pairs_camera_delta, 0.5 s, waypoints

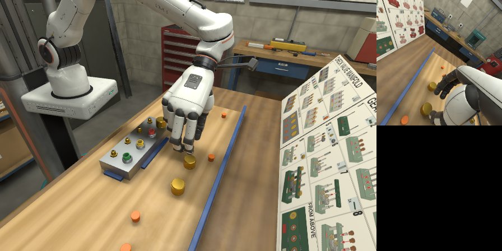R 10 42 537, -6 82 57, -48 48 -74, 43, tips 21 34 177, 34 98 178, 8 98 178, -14 57 94, -30 56 85. Base. Camera 454, 6 -81 -58

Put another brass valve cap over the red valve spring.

position x=-4 y=+53 z=+37 grip=-1 thumb thumb_x=+0 thumb_y=+1 thumb_z=+0 index index_x=+0 index_y=-1 index_z=+0 middle middle_x=+0 middle_y=-1 middle_z=+0 ring ring_x=+0 ring_y=+0 ring_z=+0 little little_x=+0 little_y=+0 little_z=+0
